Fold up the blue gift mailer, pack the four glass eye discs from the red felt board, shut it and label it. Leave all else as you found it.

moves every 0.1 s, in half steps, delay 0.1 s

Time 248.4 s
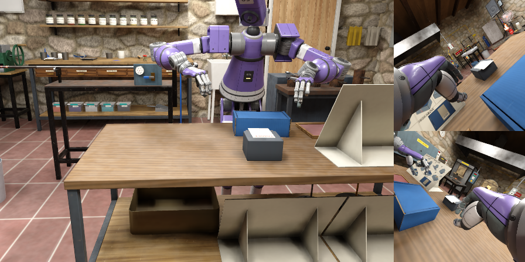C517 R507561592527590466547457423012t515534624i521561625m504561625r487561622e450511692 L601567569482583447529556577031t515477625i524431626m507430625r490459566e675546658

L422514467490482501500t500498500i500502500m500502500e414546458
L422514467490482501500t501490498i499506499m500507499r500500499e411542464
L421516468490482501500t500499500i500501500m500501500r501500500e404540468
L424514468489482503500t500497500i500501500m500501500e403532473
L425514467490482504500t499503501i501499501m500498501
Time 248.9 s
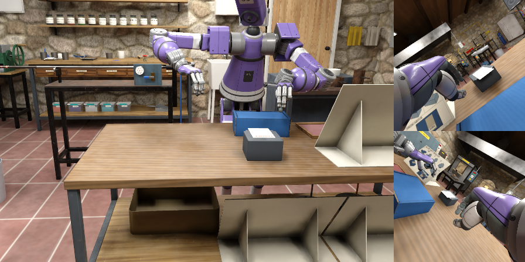C517 R503560592523591464548458423013t515533624i521561625m504561625r487561622e451507692 L581570560490577438515563576024t515472624i523433625m507433625r490459566e651556649

L422516467491482503500e398512474
L422514467490482501500e395502477
L422512467490482501500e390498482
L435510474493486501500e404496491
L465506487494492500500e446496497
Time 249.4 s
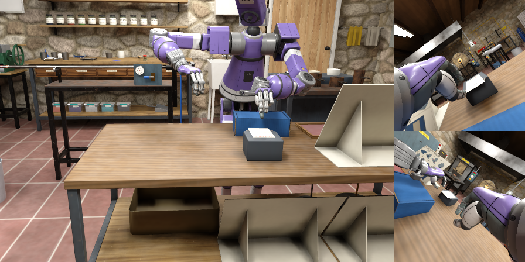C517 R503560592523591464548458423013t515533624i521561625m504561625r487561622e451507692 L561574551498572431501569572026t515473624i524433626m507432626r491459566e623558644

L490502496
hold
hold
hold
hold
hold
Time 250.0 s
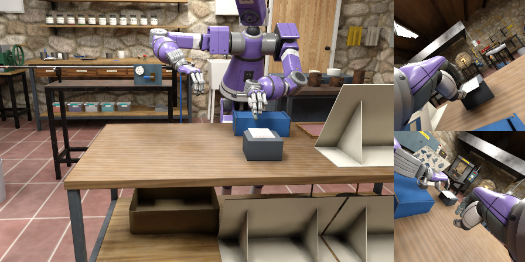C517 R503560592523591464548458423013t515533624i521561625m504561625r487561622e451508692 L558574550500571429500571571026t515473624i524433626m507432626r491459566e621558644

L500500500
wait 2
L499530490
L499558476e477496497
L499554456e468474484
L500526441e455454477
L499510445e453452481
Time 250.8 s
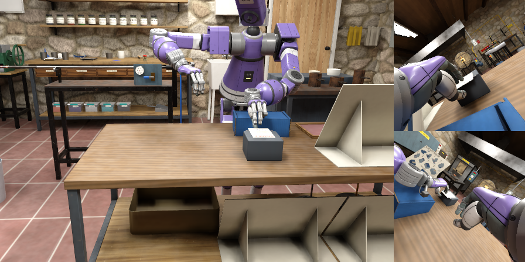C517 R503560592523591464548458423013t515533624i521561625m504561625r487561622e451508692 L558583543500570429500571570026t515473624i524433626m507432626r491459566e617556643

L500502458e459462487
L502498476e476478496
L501498493
hold
hold
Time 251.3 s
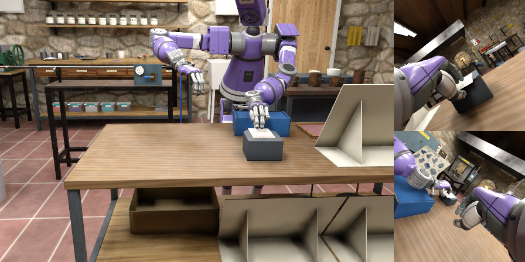C517 R503560592523591464548458423013t515533624i521561625m504561625r487561622e451508692 L558584535500571429500571571026t515473624i524433626m507432626r491459566e608548640

Lt500497500i500504500m500503500
Lt500495500i500506500m500506500
Lt500495500i500506500
Lt500496500i500506500m500506500
Lt500496500i500506500m500506500
Lt500496500i500506500m500506500
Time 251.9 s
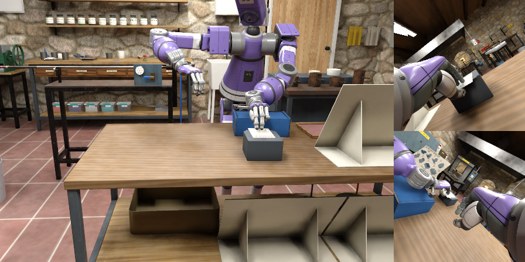C517 R503560592523591464548458423013t515533624i521561625m504561625r487561622e451508692 L558584535500571429500571571013t515468624i524440626m507439626r491459566e608548640

Lt500496500i499507500m500506500
Lt500497499i499503499m500503499
Lt501493498i499504498m499504497r499500498
Lm499504497r499500497
L499500501i499505498m499505497
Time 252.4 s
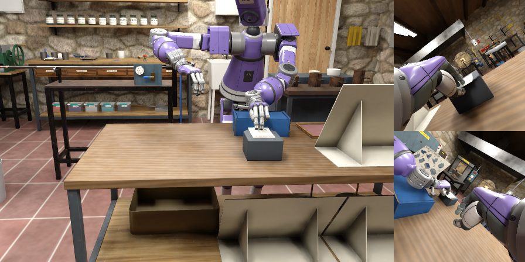C517 R503560592523591464548458423013t515533624i521561625m504561625r487561622e451508692 L558583535500570429500571570007t515464624i524444626m506442626r490459565e608548640

L500484508t500494498r500500497
L500464514t500494498i498508497m500507497r500500497e538490487
L498446518t500495498i498508497e544476482
L501434516497500500500t500494498r500499497e540472483
L500424511t501492498m500503499
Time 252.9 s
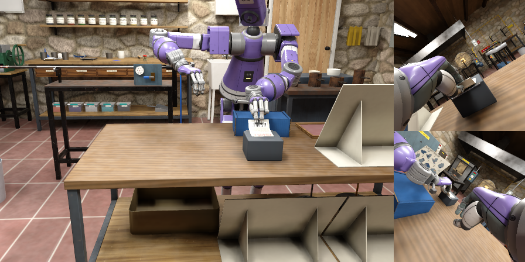C517 R503560592523591464548458423013t515533624i521561625m504561625r487561622e451508692 L558575538500570429500571570000t515460623i523448624m506447623r490459560e617544637

L500418508497500500500m500504499r500499497
L500414506
L500414503497500500500t500492497i499505499m499505498r500499498e517462486
L500448500t500491497m499506498
Li499506498r500499499
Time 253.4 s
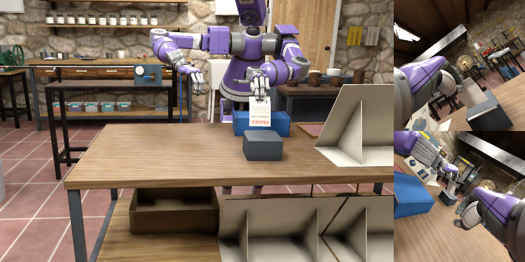C517 R503560592523591464548458423013t515533624i521561625m504561625r487561622e451508692 L558553540500568427500573568000t515459623i523448625m506448624r490458557e622536634

L500500500
hold
L501500507
L507502541497502500500
L512504578494502500500
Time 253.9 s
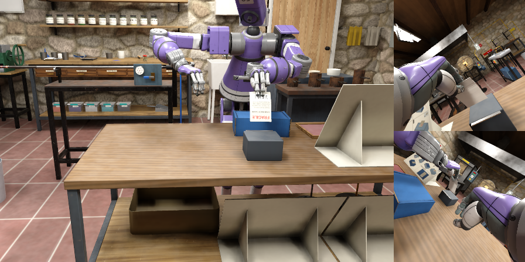C517 R503560592523591464548458423013t515533624i521561625m504561625r487561622e451508692 L558553540500568427500573568000t515460623i523449625m506448625r490457556e622536634

L516504596494502500500t500490496m500506496e561526513
L515504598494502500500e554522514
L514506602494502500500e549522516
L515508600494502500500e542524517
L515504600492502500500e535524519
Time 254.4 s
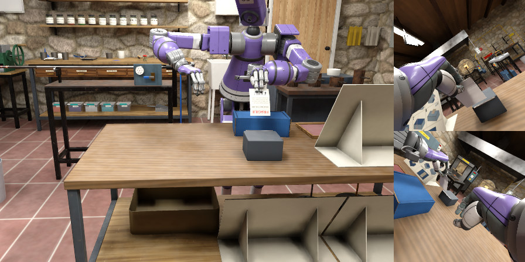C517 R503560592523591464548458423013t515533624i521561625m504561625r487561622e451508692 L562553564498564423501577564000t515460623i523449625m506449624r490457556e637543637

L515504600492502500500e530524519
L515506600494502500500e525524517
L514504591496502499500e518522516
L508502559497502500500e510514510
L503502520
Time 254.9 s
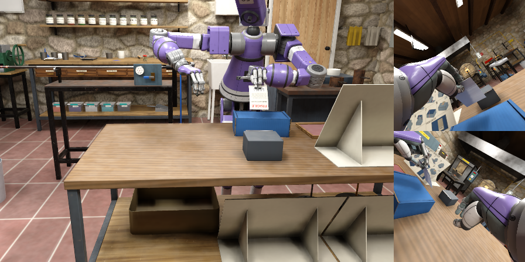C517 R503560592523591464548458423013t515533624i521561625m504561625r487561622e451508692 L566554592496559420503581559000t515460623i523449625m506449624r490457556e645550642

hold
hold
R518500493500490503500e500596500 L499510499t500490497i499504499m499506497
R528500486501484504500e509654492 L500520497
R531502480501482504500e523636472 L499526493
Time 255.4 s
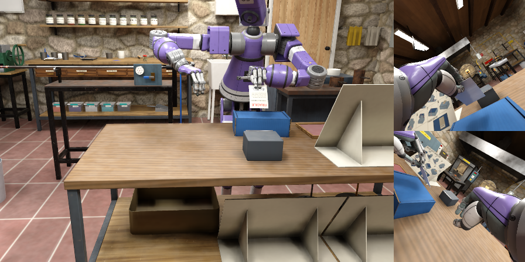C517 R506560591524591466552458426013t515533624i521561625m504561625r487561622e451524691 L566556593495559419503581559000t515460623i523448625m506449624r490457556e645550643

R537500480501480504500e530594456 L500526492
R543500480503478503500e533576451 L500526494
R557502475504466504500e550574425 L501534504
R582504467503450506500e570568394 L500546514
R599504461503440509500 L501550521
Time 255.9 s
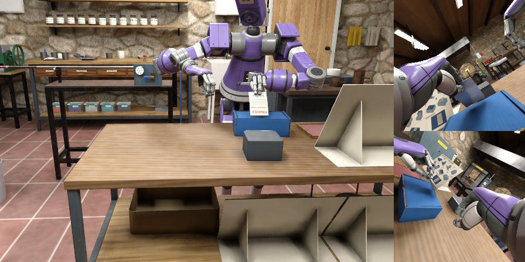C517 R518561585528593474571462440013t515533624i521561625m504561625r487561622e463546673 L566564592496559419503581559000t515460623i523448625m506449624r490457556e645554645

R601506465504438510500 L501548524503500500500
R596504472504438510500 L501544524504500499500
R592508477504438510500 L501542518506500500500e500514511
R592510482504442510500 L500528511
R591516489503450509500
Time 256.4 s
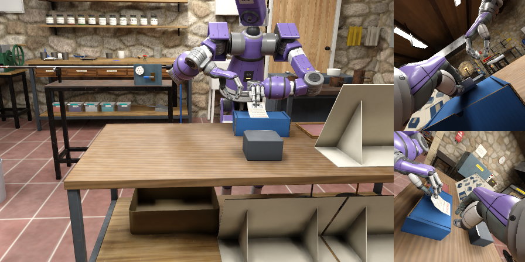C517 R544563578529596495595471488013t515533624i521561625m504561625r487561622e489546644 L566576598496561421503579561000t515460623i523448625m506449624r490457556e645559648

R586532496503470506500 L501502501
R586548502
R569556505
R549554505
R531546503 Lt499491497i499505498m499507496
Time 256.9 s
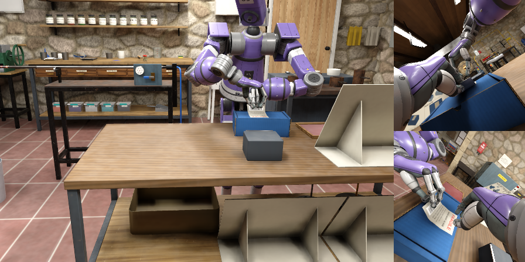C517 R565574578526597502597474505013t515533624i521561625m504561625r487561622e503549638 L566576598496562421503579561000t515460623i523448625m506449624r490457556e645559649

R518534502
R508522500
hold
R503502506
R503494511t499498501
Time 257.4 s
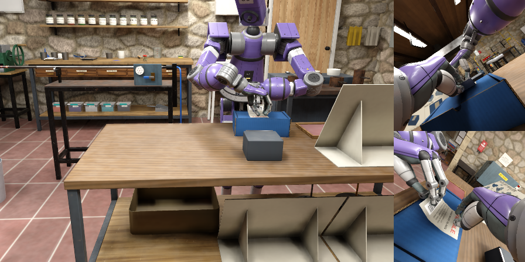C517 R569579578526597502597474505012t515534624i521561625m504561625r487561622e505551639 L566576598496561421503579561000t515460624i523449625m505449624r490457556e645559649

R503492523
R500496531
R498508527
R500516514
R500514506
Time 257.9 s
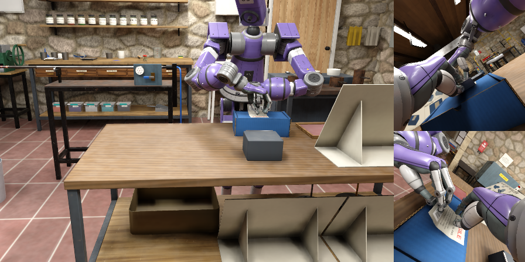C517 R569579584526597501597474505013t514533624i521561625m504561625r487561622e501554642 L566576598496562421503579561000t515460624i523449625m505449624r490457556e645559649

R501514504500498500500t502499500
R501512501
Rt503498501
Rt503497501 Lt499491497i500504499m500505497
L499498499t500496499i500502500m500502499
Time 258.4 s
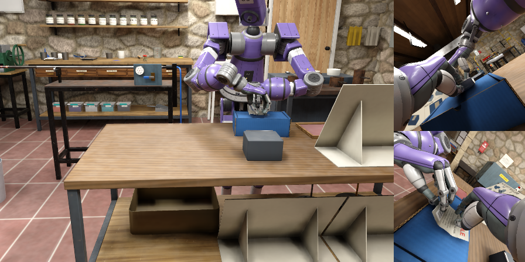C517 R569579584526597501596474506011t513535623i521561625m504561625r487561622e501554642 L566576598496562421503579562000t514460624i523449625m505449624r490457556e645559649

Rt504496501 L500496497t500501500i499500500m500499500
Rt504496502 L500494497t500501500i499499500
L500494497t500502500i500497500m500498500
Rt504495502 L500494500t500502500i500497500m500497500
L500494506t500504499i500494499m500495500
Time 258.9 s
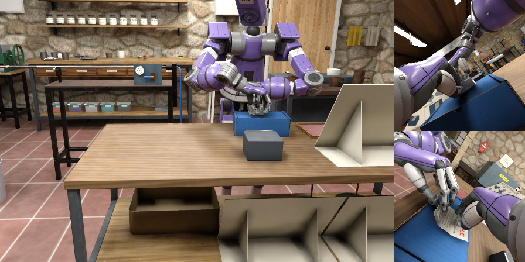C517 R569579584526597501596474506011t514535624i521561625m504561625r487561622e501554642 L566575597496562421503579561002t514464624i523447626m505448624r490457556e645559648

L501494510t501508500i500490500m500490501r500502504
Rt504494502 L501496513t501508499m501491501r500503506
L501496516t501507499r500503507
Rt502494501 L500498517i500498500m501497501r500501506
Rt500493501 L501500516t501502500
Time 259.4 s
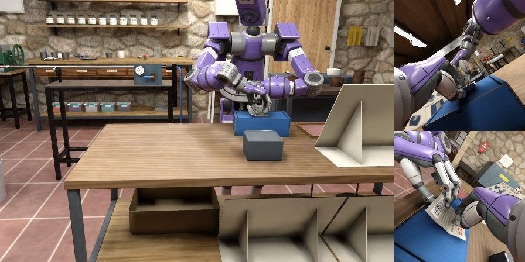C517 R569579584526597501596474506011t518535625i521561625m504561625r487561622e501554642 L566574600496562421503579561022t515473624i523437626m506437625r490460562e645559649

Rt497492501 L500500517
Rt495492502 L500498517t500500501
Rt494492502 L500498517t500499500e497498497
Rt492491502 L500500514t500498500
Rt491491501 Lr500500501
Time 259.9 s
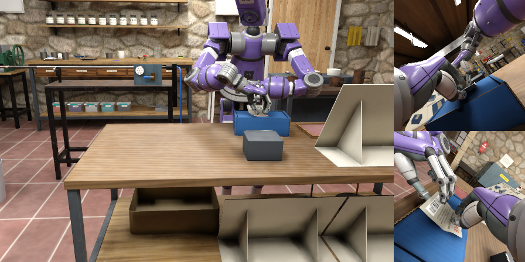C517 R569579585526597502596474506011t521535624i521561625m504561625r487561622e501554642 L567574604496561421503579561024t516475624i523436625m506436625r490460565e645560649

Rt490490501 Lt500498500
Rt490490501 Lt499498500
Lt499498500
Rt491490502
Lt500499500
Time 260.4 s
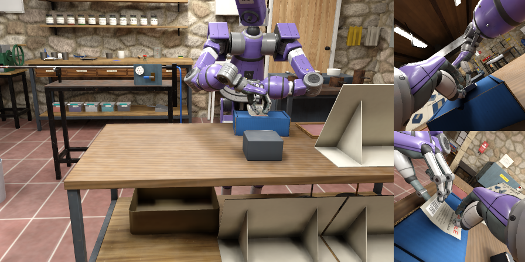C517 R570579585526597502596474506012t517534624i521561625m504561625r487561622e501554642 L567574605496561421503579561021t515472624i523436625m506436625r490460566e645560649

Rt491490502 L499502496
hold
hold
hold
R482494498500500494500t492489501e483496506 L501502499t500496500i500504500m500505500
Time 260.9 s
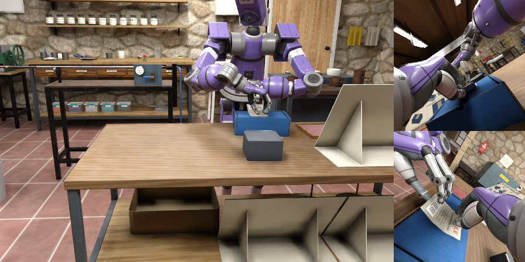C517 R570579585526597501596474506012t515534625i521561625m504561625r487561622e501554642 L567574604496561421503579561020t515471624i523436625m506436625r490460566e645560649

R462478501501500487500 L501504499t500495500i500505500
R446478505502500479500 L500506500i500505500m500505500
R436490512500500472500t505505499 L500506503t500496500i500505500m500505500
R436498515502500467500t507508499 L501504504t500496500i500505500m500505500
R442502515503500469500t506508499 L500504503t500496500i500506500m500505500
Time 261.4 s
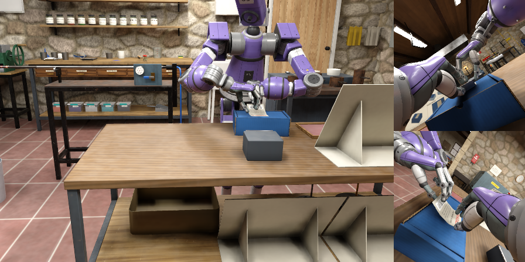C517 R557575587545589502589455505018t512528625i521561625m504561625r487561622e492557649 L567575605496562421503579561006t515465624i523444626m506444626r490460566e645561650

R459504510503500475500 L501504501t500496500i500506500m500505500
R475508506502500482500t501502500 L501504501t500496500m500504500
R486518503500500489500t501501500 Lt500496500
R493526501 L500502500i500503499
R497520500 Lt500494498i499505498m500503498r500500499
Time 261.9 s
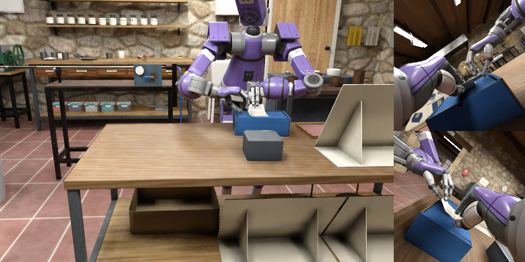C517 R550578589558582503581442505013t515533624i521561625m504561625r487561622e490561654 L567576605496562421503579561000t515462625i524448626m506448626r490460566e645561650

R500508500 Lt501489496i498508497m500506497r500500497
Lt501485494i497509497m499507496
Lr500500497
Rt500496501 Li498509497m499507497r500500497
hold
